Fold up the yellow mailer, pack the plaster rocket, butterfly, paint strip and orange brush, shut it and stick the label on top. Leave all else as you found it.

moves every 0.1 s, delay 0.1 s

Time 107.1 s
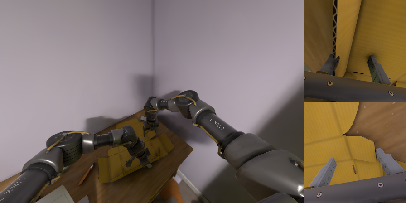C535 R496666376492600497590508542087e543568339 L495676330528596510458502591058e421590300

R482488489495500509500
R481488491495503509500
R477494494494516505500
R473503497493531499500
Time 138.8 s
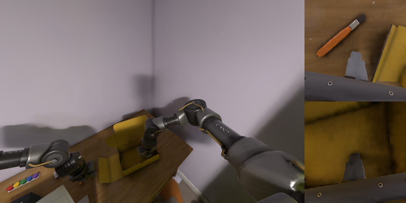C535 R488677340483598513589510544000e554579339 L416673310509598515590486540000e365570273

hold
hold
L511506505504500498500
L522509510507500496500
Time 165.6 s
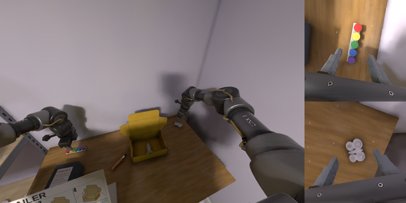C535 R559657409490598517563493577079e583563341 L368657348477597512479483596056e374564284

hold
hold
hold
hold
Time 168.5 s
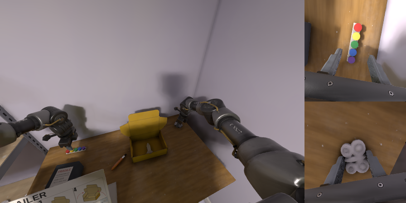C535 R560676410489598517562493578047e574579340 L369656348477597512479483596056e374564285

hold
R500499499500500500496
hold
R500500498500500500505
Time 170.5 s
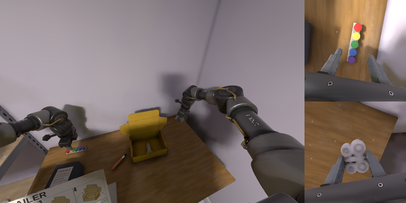C535 R558654406490598517565493576046e587561340 L369657348477597512479483596056e374564285

R489489445499517501500
R487490444499517501500e528491490
R482494447499516501500
R476497449499515501500
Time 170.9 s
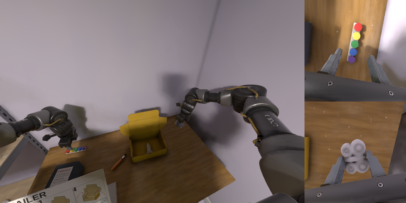C535 R554651387492598519579494561046e599558336 L368656348477597512479483596056e373565285

R472500451499514501500
R470500453499514501500
R462500460499513502500
R455500469499510502500
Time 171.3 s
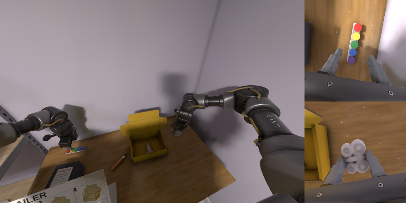C535 R543651368495598519590496544046e600558336 L369657348477597512479483596056e374565285

R448500478499508501500e454501516
R446501482499508501500
R445501485499508501500
R449504485499508502500
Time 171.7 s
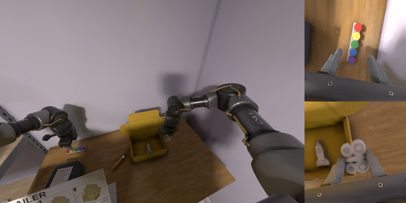C535 R522650360495598519594499533046e584559341 L369656348477597512479483596056e374564285

R462517488
R478530492500503501500
R491537497
R498537499
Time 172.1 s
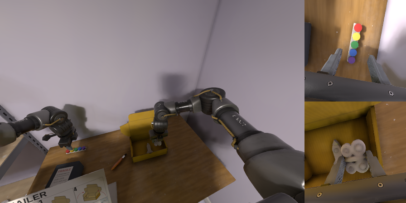C535 R508659356495598518596500526046e568565343 L369656348477597512479483596056e374564285

R501534500
R501529499e495518497
R500522499
R500516498
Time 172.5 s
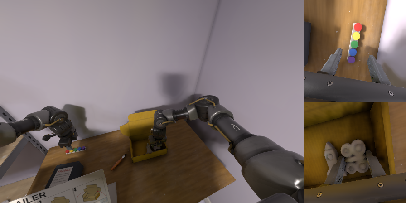C535 R508672356495598518596500526046e566575342 L368656348477597512479483596056e373564285

R501509499
R501503499501500500510
R501501499500500500509
hold
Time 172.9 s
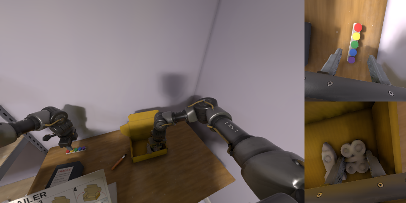C535 R508675356495598519596500527049e565577342 L369657348477597512479483596056e374564285

hold
hold
hold
R500485499 L500517501
R501471499 L499534504500500500496
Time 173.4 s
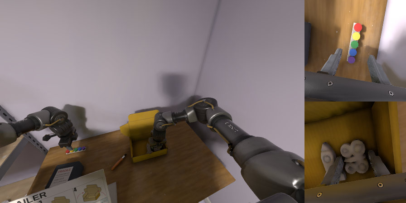C535 R508675356495598518596500527055e565577342 L369657348477597512479483596056e374564285

R502461500 L499542505
R504461499 L498535505
R508457499 L500527503501501500496
R512458498 L500518502
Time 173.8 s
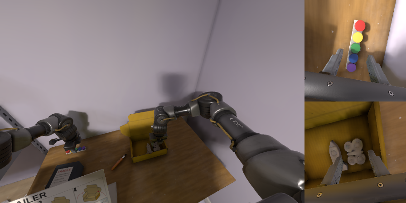C535 R509662356495598518596500527055e568569343 L368671350477597511479484596052e379574288

R510472498 L500508500501500500496
R505490498 L500503499
L500500500500500500497
R499500500
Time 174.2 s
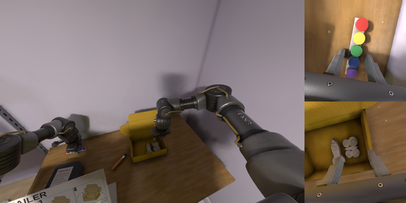C535 R512650356495598518596500527055e572561343 L368676351478597512479483596044e381578289

hold
L501500499500500500496
hold
L501500498500500500496
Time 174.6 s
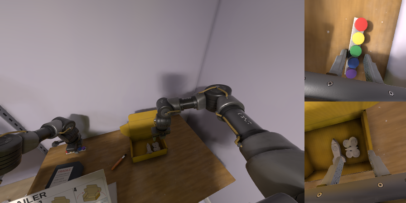C535 R512650356495598518596500527055e572561343 L368676351478597512479483596038e382578289

hold
L500499499501500500496
L500499499
L500499499500500500496
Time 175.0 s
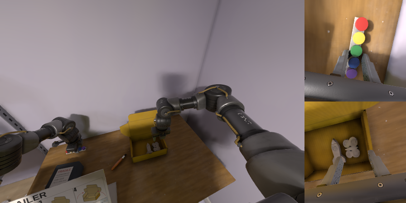C535 R512650356495598518596500527055e572561343 L368676351478597512479483596030e382578289

hold
L501500499500500500496
hold
L500500498500500500496
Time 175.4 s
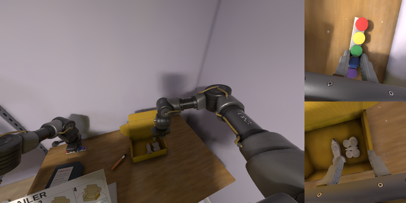C535 R512650356495598518596500527055e572561343 L368676351478597512479483596023e382578289

hold
L500500499500500500496
hold
L501499499
L501492497500500500505
L501483495e493485498
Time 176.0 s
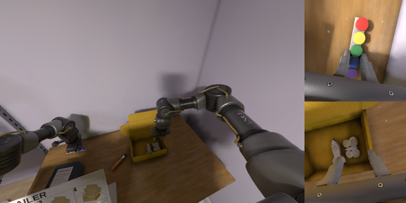C535 R512650356495598518596500527055e572561343 L368675351478597512479483596023e382578289

L501472494
L502464492
L503458491
L502459491
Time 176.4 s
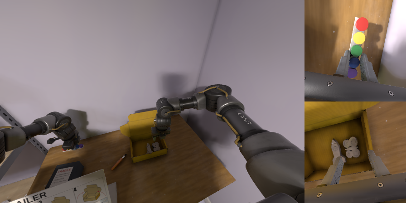C535 R512650356495598518596500527055e572561343 L368664349478597512479483596023e377570287

L501473494
hold
L500499499
hold
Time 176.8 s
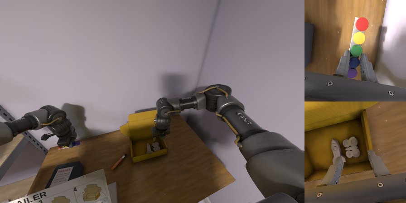C535 R512650356495598518596500527055e572561343 L369654348478597512479483596023e373563284

hold
R518486501500490500496e521487498 L522496493500511500500
R535472503500479500500e543476493 L543492488500522500500
R546463505500473501500 L557489486501528501500
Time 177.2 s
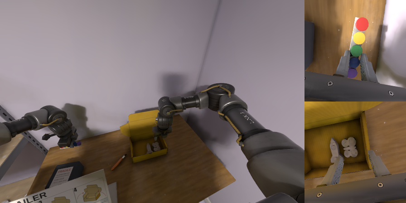C535 R516647356494598518594500535055e575559342 L374654346479597514488484598023e373562283

R546465505500471501496 L558490486500528500500e500489501
R540469511500469500496 L557494488500527500500
R534472516500465499496 L556498490499526499500
R529475518500464499500 L555499491500525499500
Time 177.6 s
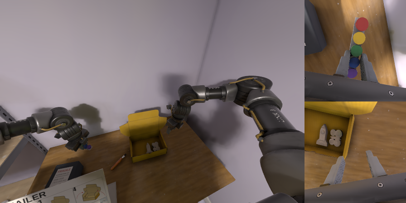C535 R532633360486598514571500570045e596549337 L396650342485597522527483595023e371558283

R525477520500464501500 L556499492500526499500
R513482523501465505500 L557498491500526500500
R499487527501465509500 L558498491500525500500
R484492532501465512500 L558499491500525500500e524499519
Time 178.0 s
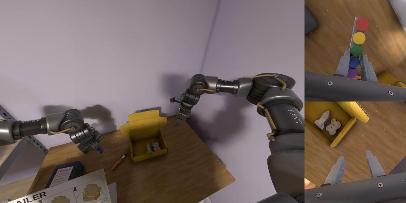C535 R540624369477597505529501596045e606545332 L419649338494597525558483579023e377558288

R475496534501466513500 L556500492500525500500e527497520
R472501532502469513500 L555500497500523500500
R476504527502473512500 L556500503500520499500
R486505516501483508500 L556500510500517499500
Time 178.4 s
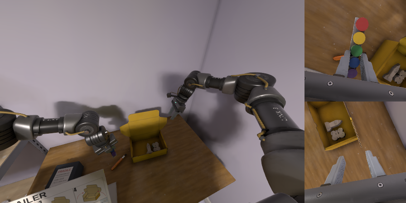C535 R531624382461592492484502599045e597546336 L443650336502597526581483556023e388557295

L555500515500514500500
L555500517500513500500
L554500517500513500500
L552502517500513500500
